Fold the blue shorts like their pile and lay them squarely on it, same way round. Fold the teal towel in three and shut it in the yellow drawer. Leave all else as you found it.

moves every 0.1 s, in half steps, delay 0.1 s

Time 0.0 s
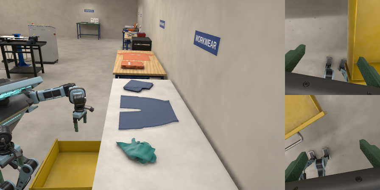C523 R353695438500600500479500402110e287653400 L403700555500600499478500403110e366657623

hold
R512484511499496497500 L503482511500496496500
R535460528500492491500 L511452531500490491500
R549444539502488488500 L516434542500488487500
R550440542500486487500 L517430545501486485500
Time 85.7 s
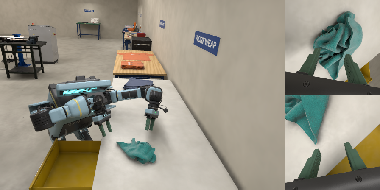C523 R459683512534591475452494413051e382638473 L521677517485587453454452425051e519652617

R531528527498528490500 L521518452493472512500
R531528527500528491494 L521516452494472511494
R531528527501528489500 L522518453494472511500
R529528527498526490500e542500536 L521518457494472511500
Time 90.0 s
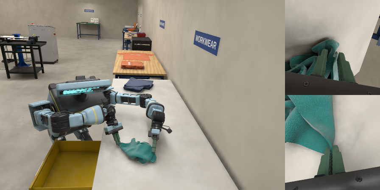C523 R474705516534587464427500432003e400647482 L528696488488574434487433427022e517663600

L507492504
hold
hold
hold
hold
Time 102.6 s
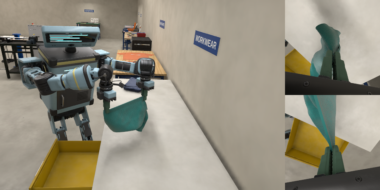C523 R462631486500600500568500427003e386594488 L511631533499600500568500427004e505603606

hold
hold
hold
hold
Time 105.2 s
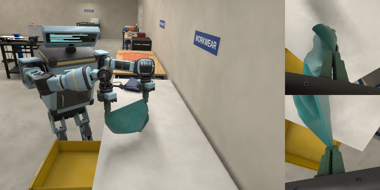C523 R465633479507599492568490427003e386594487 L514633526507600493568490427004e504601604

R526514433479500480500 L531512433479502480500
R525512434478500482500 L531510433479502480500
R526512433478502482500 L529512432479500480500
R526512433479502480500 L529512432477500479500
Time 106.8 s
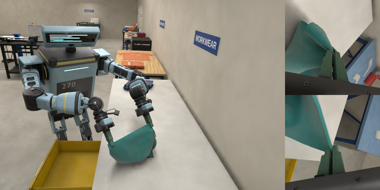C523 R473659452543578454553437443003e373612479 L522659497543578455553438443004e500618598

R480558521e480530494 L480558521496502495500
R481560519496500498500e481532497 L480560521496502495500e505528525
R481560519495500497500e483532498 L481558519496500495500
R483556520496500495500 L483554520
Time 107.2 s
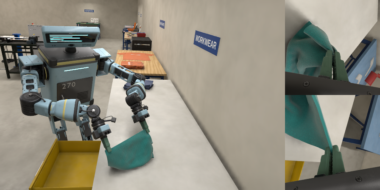C523 R469672456544576452552435445003e369618478 L518672502545575452551434444004e501625604

R479552523496500495500 L478552525496500498500
R479540523495500497500 L476542524496500495500
R476538524496500498500 L475538525496500495500e491544527
R476540524497500496500 L478538525496500495500e485554528
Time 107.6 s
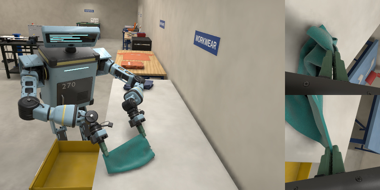C523 R465682462546573450550432447003e365625478 L513682507547573450550432446004e501632609

R476538524497500496500 L478538525e482554529
R478536525496500498500 L478536525497500496500e483550527
R478530525496500498500 L477530526e483546527
R476524524 L477524526e482542526
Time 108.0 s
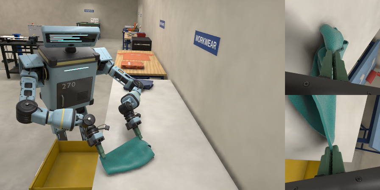C523 R459691467548571448548429448003e361630478 L508690512548571449548430448004e497643615

R476518524 L478518525e480536526
R479518523 L479518523e481534524
R485514515 L485514515
hold
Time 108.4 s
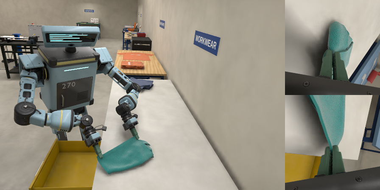C523 R455695472548571448548429448003e357633478 L503694517548571449548430448004e493651621

hold
R501500498
L500500500498500499500
hold
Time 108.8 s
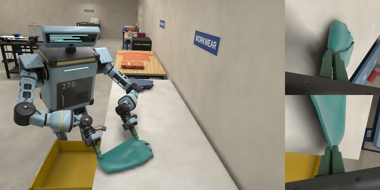C523 R454695472548571448548429448003e357634478 L503694517548571449548430448004e493652621

hold
L497500496
L497504494e489514494
L495504493e484520496
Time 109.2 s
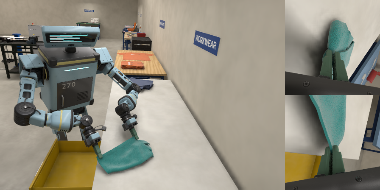C523 R454695472548571448548429448003e357634478 L503694517548571448548429448004e492652621

L494504495500500500510e486516497
L496500495500500500504e490508497
L496502498500500500504
hold
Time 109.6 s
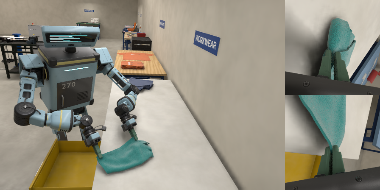C523 R454695472548571448548429448003e357633478 L502695516548571448548429448007e490655620

hold
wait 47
L500500500500500500506
hold
hold
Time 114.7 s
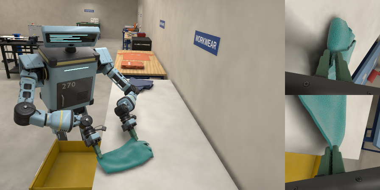C523 R454695472548571448548429448003e357633478 L502695516548571448548429448016e489656620

hold
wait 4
L498496504
L497494505
L497492505
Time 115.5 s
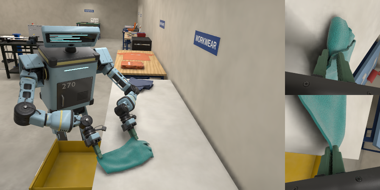C523 R454695472548571448548429448003e357633478 L501695516548571448548429448019e490656621

L496492503
L497494501
hold
hold
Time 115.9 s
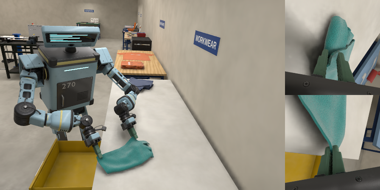C523 R454695472548571448548429448003e357633478 L501693517548571448548429448019e490655621

hold
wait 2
L499496502
L499492502
L500492500
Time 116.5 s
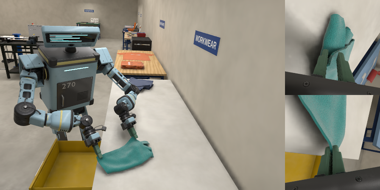C523 R454695472548571448548429448003e357633478 L501693517548571448548429448019e490655621

L504492497
L505494496
L505494494
L505500494
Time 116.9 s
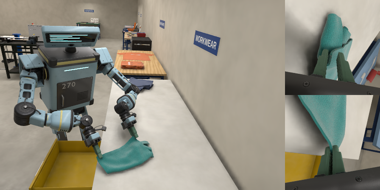C523 R454695472548571448548429448003e357633478 L501691517548571448548429448019e490655621

L505504494
L505506496
L505506496
hold
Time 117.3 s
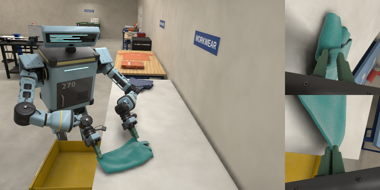C523 R454695472548571448548429448003e357633478 L502692515548571448548429448019e490655620

L501502498
hold
hold
L497504496500500500496
L496506495500500500491
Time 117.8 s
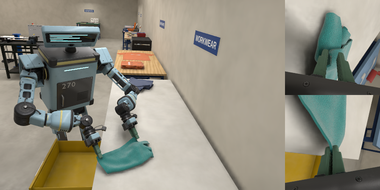C523 R454695472548571448548429448003e357633478 L503692515548571448548429448019e490655620

L495506497
hold
hold
L500500500500500500496
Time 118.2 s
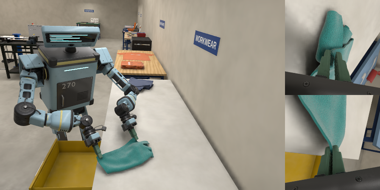C523 R454695472548571448548429448003e357633478 L502693514548571448548429448010e489655619

hold
L500500500500500500495
hold
hold
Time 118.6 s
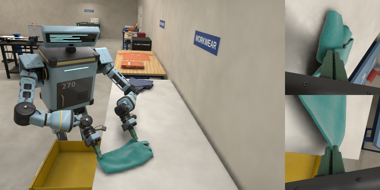C523 R454695472548571448548429448003e357633478 L502693514548571448548429448002e489655619

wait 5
R504468497502500501500 L504468497502500501500e513482493
R505436494503500504500 L506438497504500502500e521470486
R507420490504500505500 L507422495504500505500e521466482
R506426492504500505500 L505430496506500505500e516470482
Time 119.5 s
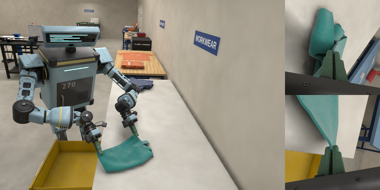C523 R455686471547572449549431447003e357630477 L503685514548572449549431447002e492652618

R508422493505500503500 L507426495504500505500e517466480
R508424493505500503500 L505426494504500505500
R506426492504500505500 L507426495504500505500
R506424492504500505500 L505426494505500503500
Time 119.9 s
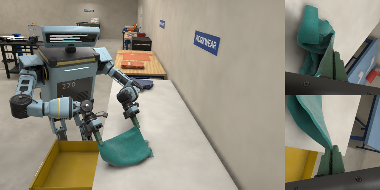C523 R457670469545575452551434445003e358620474 L504669513545575452551434445002e495645614

R504426493 L505428496505500503500e512462477
R500428496504500502500 L502428496e512460477
R499428497504500502500 L502426496503500504500e509462478
R500428496503500504500 L500428496503500504500e508464477
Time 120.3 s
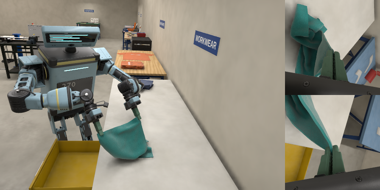C523 R457653468543577454553437443003e359612473 L505652512544577454552437443002e498637608

R500426496503500504500 L500428496503500504500e506462476
R499428497503500504500 L502430496505500503500e504460475
R500428496504500502500 L502428496504500502500e504458475
R500430496504500502500 L499428497503500504500e501458476
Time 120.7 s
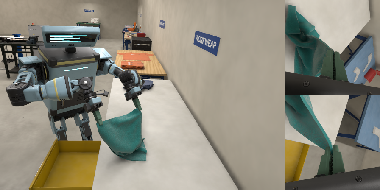C523 R457637467541579455554439442003e360604473 L505637511542579456554439441002e499629603

R499428497503500504500 L499428497503500504500e500456475
R499426497503500504500 L502426496504500502500e500454475
R499430497504500502500 L502430496504500502500e498454474
R498428495504500502500 L502428496503500504500e497452476
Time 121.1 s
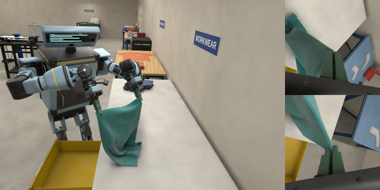C523 R457622466540581457556442441003e361595474 L505621510540581457555442440002e499619598

R499422497 L499422497e499442481
R499422502 L498422499e502430492
R499420502 L502420501e503418499
R500420500 L502418501e499420502
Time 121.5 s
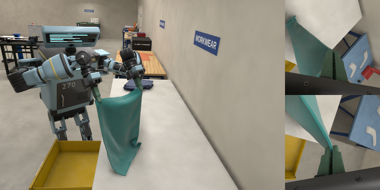C523 R457605465539582458556442440003e364587476 L505604510539582458555443440002e499607594

R500422500 L500422500e494424499
R500420500 L500420500e489426499
R499420502 L500420500e486424501
R499420502 L500420500e481428497
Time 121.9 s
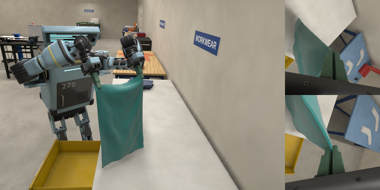C523 R457587465539582458556443440003e366577480 L505587510539582458556443440002e498590594

R499422502 L497420501e475436491
R500428500 L497426501
R500452500 L500452500
R500488500 L500490500
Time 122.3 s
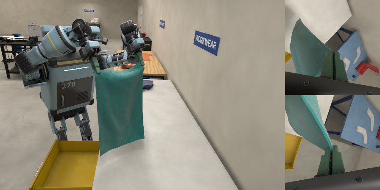C523 R457571466539582457556442440003e370567485 L505570510539582458555443440002e493575592

R501500498 L503500499
hold
hold
hold
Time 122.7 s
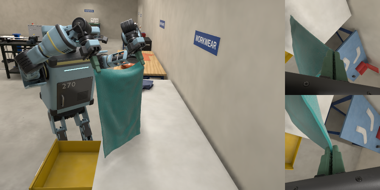C523 R457571465539582457556442440003e370567486 L505570510539582458555443440002e492574592

hold
hold
hold
hold
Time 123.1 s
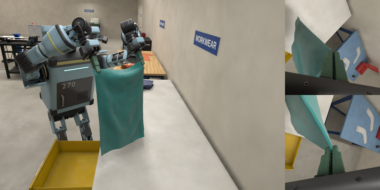C523 R457571465539582457556442440003e370567486 L505570510539582458555443440002e492574592

hold
R500500500502500501500
hold
hold
